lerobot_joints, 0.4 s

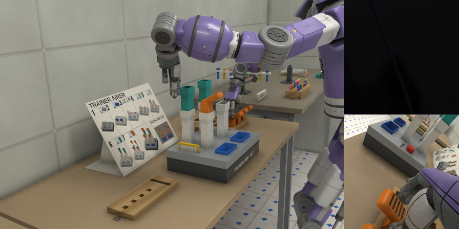R joints 51 67 -66 97 101 -40 -62, 382 -257 89, 1 0 -100, 34 94 0, 44, tips 15 17 124, 24 76 126, 6 76 125, -10 40 66. L joints 84 48 -40 53 95 -100 -78, 531 366 332, 0 0 -100, -19 98 0, 20, tips 15 -29 124, 23 -64 126, 6 -64 125, -10 -40 66. Torso joints 499. Base. Camera 299 1413 563, 22 -94 -27, -98 -22 -4
{"right_j1.pos": 50.7, "right_j2.pos": 67.2, "right_j3.pos": -66.5, "right_j4.pos": 97.3, "right_j5.pos": 101.3, "right_j6.pos": -39.7, "right_j7.pos": -62.0, "right_grip.pos": 46, "right_thumb_x.pos": 15.2, "right_thumb_y.pos": 17.0, "right_thumb_z.pos": 124.5, "right_index_x.pos": 23.5, "right_index_y.pos": 76.1, "right_index_z.pos": 125.5, "right_middle_x.pos": 6.3, "right_middle_y.pos": 76.3, "right_middle_z.pos": 125.3, "right_ring_x.pos": -9.7, "right_ring_y.pos": 40.1, "right_ring_z.pos": 65.6, "left_j1.pos": 83.6, "left_j2.pos": 48.3, "left_j3.pos": -39.6, "left_j4.pos": 52.5, "left_j5.pos": 94.7, "left_j6.pos": -99.8, "left_j7.pos": -77.8, "left_grip.pos": 21, "left_thumb_x.pos": 15.0, "left_thumb_y.pos": -29.2, "left_thumb_z.pos": 124.3, "left_index_x.pos": 23.4, "left_index_y.pos": -64.4, "left_index_z.pos": 125.5, "left_middle_x.pos": 6.4, "left_middle_y.pos": -64.2, "left_middle_z.pos": 124.9, "left_ring_x.pos": -9.9, "left_ring_y.pos": -39.8, "left_ring_z.pos": 66.1, "t1.pos": 499.3, "forward.pos": 0.0, "left.pos": 0.0, "turn_left.pos": 0.0}

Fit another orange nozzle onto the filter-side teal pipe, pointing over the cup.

{"right_j1.pos": 50.1, "right_j2.pos": 66.3, "right_j3.pos": -66.6, "right_j4.pos": 96.1, "right_j5.pos": 101.1, "right_j6.pos": -39.1, "right_j7.pos": -62.8, "right_grip.pos": 40, "right_thumb_x.pos": 15.2, "right_thumb_y.pos": 22.0, "right_thumb_z.pos": 124.4, "right_index_x.pos": 23.5, "right_index_y.pos": 71.1, "right_index_z.pos": 125.5, "right_middle_x.pos": 6.3, "right_middle_y.pos": 71.3, "right_middle_z.pos": 125.3, "right_ring_x.pos": -9.7, "right_ring_y.pos": 40.1, "right_ring_z.pos": 65.2, "left_j1.pos": 83.7, "left_j2.pos": 48.3, "left_j3.pos": -39.6, "left_j4.pos": 52.5, "left_j5.pos": 94.7, "left_j6.pos": -99.8, "left_j7.pos": -77.8, "left_grip.pos": 21, "left_thumb_x.pos": 15.2, "left_thumb_y.pos": -29.1, "left_thumb_z.pos": 124.3, "left_index_x.pos": 23.4, "left_index_y.pos": -64.4, "left_index_z.pos": 125.6, "left_middle_x.pos": 6.4, "left_middle_y.pos": -64.8, "left_middle_z.pos": 125.7, "left_ring_x.pos": -9.7, "left_ring_y.pos": -40.1, "left_ring_z.pos": 65.7, "t1.pos": 499.4, "forward.pos": 0.0, "left.pos": 0.1, "turn_left.pos": 0.0}
